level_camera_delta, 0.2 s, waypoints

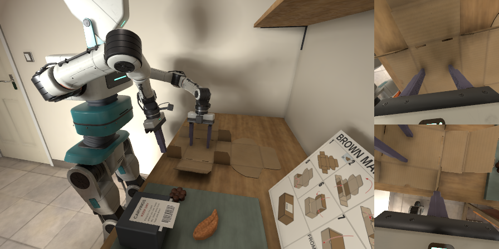R -116 450 717, 20 98 -5, -23 0 -97, 0. L 58 477 806, -5 99 -16, 95 0 -32, 78. Base. Camera 493, -1 41 91, 100 1 0

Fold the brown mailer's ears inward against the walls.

R511487498501500502500 L500511500499500499500 B500500500
